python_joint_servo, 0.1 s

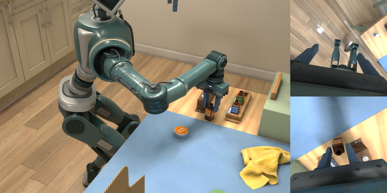R joints 88 70 -79 105 -89 99 -4, 428 -366 863, 0 -1 -100, -61 79 0, 39. L joints 151 37 -117 96 -43 99 -128, 377 177 1100, 0 0 -100, 0 -100 0, 110. Torso joints 249. Base. Camera -10 -1495 1687, 12 83 -55, 99 -15 0
right.servo_j([1.539, 1.229, -1.383, 1.824, -1.546, 1.734, -0.064])
right.gripper.move(0.039)
left.servo_j([2.635, 0.638, -2.050, 1.683, -0.748, 1.729, -2.239])
left.gripper.move(0.110)
torso.move(0.249)
base.move(0.000, 0.000, 0.000)

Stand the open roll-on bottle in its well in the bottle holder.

right.servo_j([1.505, 1.232, -1.396, 1.832, -1.567, 1.692, -0.071])
right.gripper.move(0.000)
